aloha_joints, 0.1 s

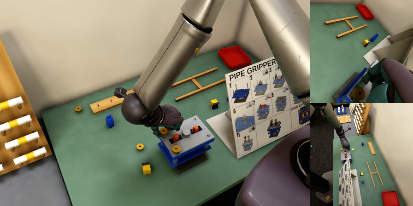R joints -3 58 32 106 108 -68 -14, 450 87 126, 1 0 -100, 12 -99 0, 13, tips 15 27 124, 16 65 126, 6 45 63, -10 42 56, -22 42 51. Torso joints 825. Camera 64 433 807, 53 -43 -73, -63 -78 0
[-0.047, 1.011, 0.563, 1.849, 1.889, -1.193, -0.247, 0.14, 0.015, 0.027, 0.124, 0.016, 0.065, 0.126, 0.006, 0.045, 0.063, -0.010, 0.042, 0.056, -0.022, 0.042, 0.051, 0.825]

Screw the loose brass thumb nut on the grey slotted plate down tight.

[-0.044, 0.983, 0.553, 1.950, 1.703, -1.117, -0.314, 0.19, 0.015, 0.024, 0.124, 0.016, 0.068, 0.126, 0.006, 0.045, 0.063, -0.010, 0.042, 0.056, -0.022, 0.042, 0.051, 0.826]
